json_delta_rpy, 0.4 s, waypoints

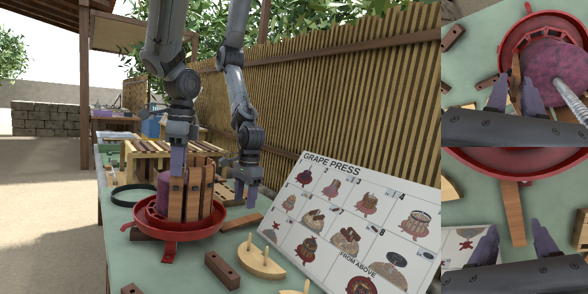R 17 -55 88, 0 0 -100, 42 -91 0, 53. L 235 74 220, 0 1 -100, -17 -98 -1, 25. Base. Camera 228 695 396, -15 -97 -18, -99 14 9

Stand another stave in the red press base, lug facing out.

{"right": {"position": {"x": -0.6, "y": -0.4, "z": 0.0}, "rotation": {"roll": 0.1, "pitch": -0.1, "yaw": 0.0}}, "left": {"position": {"x": -0.5, "y": 0.1, "z": 1.0}, "grip": 0.42}}
